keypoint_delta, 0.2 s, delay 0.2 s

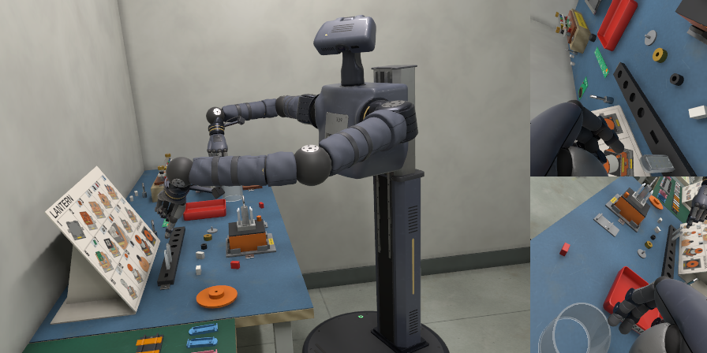R -197 434 1773, 0 100 0, 9 0 -100, 30, tips 15 24 124, 23 69 125, 6 69 125, -10 40 66, -22 39 60. L -300 450 1192, -41 91 -3, 8 0 -100, 18, tips 15 -24 124, 15 -70 125, 7 -44 74, -10 -40 66, -21 -39 60. Base. Camera 555, -2 26 97, 100 9 0

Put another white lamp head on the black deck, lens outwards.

R499500500501501496501501505t500500500i501499499m500500500r500500500l500500500 L490541505501500504501500495t500499500i500501500m500500500r500500500l500499500 B500500500
